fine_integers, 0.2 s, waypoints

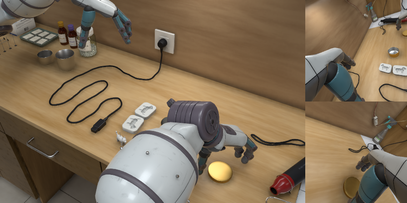R 946 -107 44, 0 1 -100, 99 15 1, 110, tips 22 -6 153, 30 122 154, 6 127 155. L 701 302 223, 0 0 -100, -100 0 0, 119, tips 22 14 152, 30 -130 154, 6 -130 154. Camera 649 -553 691, 18 74 -65, 97 -24 0
94562,-10750,4381,-20497,-23784,-133,10973,2189,-589,15312,2995,12157,15446,582,12691,15465,70147,30208,22283,22220,-22202,1,11900,2153,1361,15192,2988,-12966,15357,579,-13015,15447

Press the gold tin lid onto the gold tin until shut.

94625,-10724,3566,-20495,-23792,-150,9124,2089,511,15311,2995,11164,15445,582,11638,15465,70154,30208,22276,22224,-22200,2,11900,2152,1361,15192,2988,-12966,15357,578,-13015,15447
